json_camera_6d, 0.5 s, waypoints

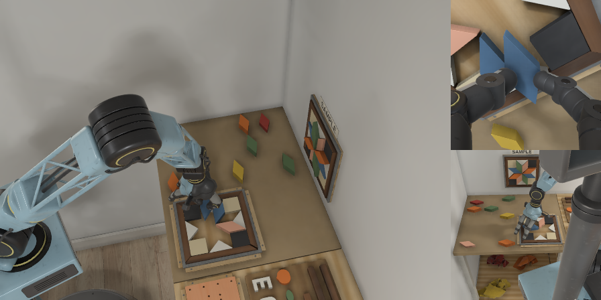R -73 180 1566, 10 55 83, -90 -31 31, 16, tips 0 -21 176, 30 112 167, 0 18 178, -30 112 167. Base. Camera 1376, -4 -65 -76
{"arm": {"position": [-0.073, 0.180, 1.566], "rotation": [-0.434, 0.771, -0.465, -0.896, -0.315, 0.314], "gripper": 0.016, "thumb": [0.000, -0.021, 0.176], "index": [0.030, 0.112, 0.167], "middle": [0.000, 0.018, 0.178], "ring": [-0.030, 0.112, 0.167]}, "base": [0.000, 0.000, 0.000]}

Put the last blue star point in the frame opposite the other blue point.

{"arm": {"position": [-0.054, 0.254, 1.504], "rotation": [-0.509, 0.741, -0.438, -0.854, -0.373, 0.363], "gripper": 0.001, "thumb": [0.000, -0.019, 0.175], "index": [0.030, 0.111, 0.167], "middle": [0.000, 0.013, 0.176], "ring": [-0.030, 0.112, 0.167]}, "base": [0.000, 0.000, 0.000]}
